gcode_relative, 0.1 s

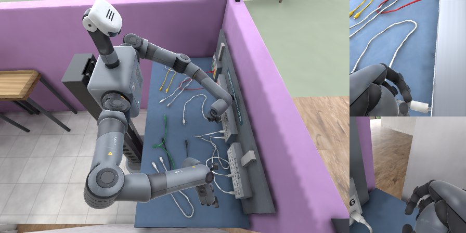R 484 -483 144, 40 11 -91, 9 -99 -8, 6, tips 18 30 107, 25 62 108, 6 44 75, -13 41 67. L 579 -38 68, 41 -22 -88, 55 -72 43, 0, tips 13 -42 106, 25 -54 109, 6 -45 63, -14 -43 56. Base. Camera 334 -569 984, -3 53 -85, 100 -1 -4

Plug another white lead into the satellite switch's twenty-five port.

T2 G91 G1 X2.1 Y-0.8 Z0.7
